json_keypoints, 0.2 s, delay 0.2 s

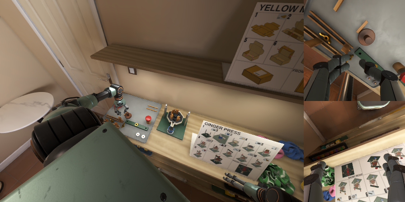R 420 -269 1036, 25 0 -97, 0 100 0, 126, tips 0 -75 146, 12 74 147, -12 74 147. L 330 582 989, -11 -9 -99, 86 -51 -5, 20, tips 0 19 145, 12 -18 147, -12 -18 147. Base. Head 41 48. Camera 111 54 1705, 50 44 -74, 66 -75 0
{"right": {"points": [389.8, -269.2, 1151.9, 420.1, -342.2, 1035.7, 420.3, -196.1, 1035.9], "thumb": [0.0, -74.9, 145.6], "index": [11.5, 73.6, 146.7], "middle": [-11.5, 73.6, 146.7]}, "left": {"points": [344.0, 593.1, 1107.3, 347.8, 571.7, 987.5, 313.1, 592.1, 989.6], "thumb": [0.0, 19.3, 145.3], "index": [11.5, -18.0, 146.8], "middle": [-11.5, -18.2, 146.7]}, "base": [0.0, 0.0, 0.000], "head": [0.723, 0.836]}

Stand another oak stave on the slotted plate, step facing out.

{"right": {"points": [389.9, -269.3, 1151.9, 420.3, -342.2, 1035.7, 420.4, -196.1, 1035.9]}, "left": {"points": [298.9, 639.5, 1100.3, 308.6, 617.9, 981.0, 269.0, 626.7, 983.0], "thumb": [0.0, 19.4, 145.2], "index": [11.5, -18.5, 146.7], "middle": [-11.5, -18.3, 146.6]}, "base": [-0.1, 0.0, 0.000], "head": [0.721, 0.837]}
